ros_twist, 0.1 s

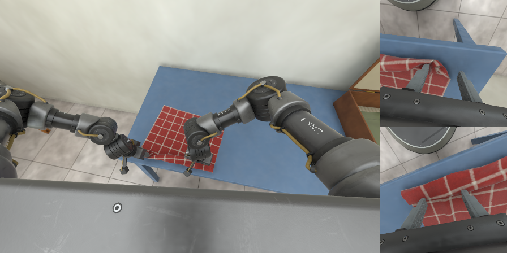R 347 -25 32, 13 -3 -99, 27 96 0, 72. L 370 260 32, 25 -7 -97, 27 96 0, 59. Base. Head 3 60. Camera 117 4 754, 50 3 -87, 5 -100 0

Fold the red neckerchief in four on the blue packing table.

right_twist: {linear: {x: 0.001, y: -0.001, z: 0.032}, angular: {x: 0.00, y: 0.00, z: 0.00}}
right_gripper: {position: 0.073}
left_twist: {linear: {x: -0.003, y: 0.002, z: 0.035}, angular: {x: 0.00, y: 0.00, z: 0.00}}
left_gripper: {position: 0.059}
cmd_vel: {linear: {x: 0.000, y: 0.000}, angular: {z: 0.00}}
head: {pan: 0.00, tilt: 0.00}
